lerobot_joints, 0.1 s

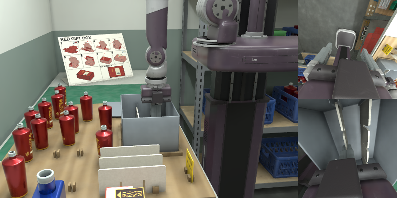R joints 92 -6 93 92 7 1 -99, 55 -373 899, 0 0 -100, 0 -100 0, 3. L joints -31 30 -1 125 0 26 31, 350 12 1072, 0 0 -100, 0 -100 0, 94. Torso joints 840. Base. Camera 912 -492 1277, -94 11 -33, 11 99 0
{"right_j1.pos": 91.8, "right_j2.pos": -5.6, "right_j3.pos": 93.2, "right_j4.pos": 91.7, "right_j5.pos": 7.1, "right_j6.pos": 0.8, "right_j7.pos": -98.9, "right_grip.pos": 3, "left_j1.pos": -31.2, "left_j2.pos": 30.2, "left_j3.pos": -1.3, "left_j4.pos": 124.6, "left_j5.pos": -0.2, "left_j6.pos": 26.4, "left_j7.pos": 31.4, "left_grip.pos": 100, "t1.pos": 839.9, "forward.pos": 0.0, "left.pos": 0.0, "turn_left.pos": 0.0}

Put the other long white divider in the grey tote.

{"right_j1.pos": 91.9, "right_j2.pos": -6.8, "right_j3.pos": 94.5, "right_j4.pos": 90.9, "right_j5.pos": 8.5, "right_j6.pos": 1.3, "right_j7.pos": -100.3, "right_grip.pos": 19, "left_j1.pos": -31.2, "left_j2.pos": 30.2, "left_j3.pos": -1.3, "left_j4.pos": 124.6, "left_j5.pos": -0.2, "left_j6.pos": 26.4, "left_j7.pos": 31.4, "left_grip.pos": 100, "t1.pos": 839.9, "forward.pos": 0.0, "left.pos": 0.0, "turn_left.pos": 0.0}
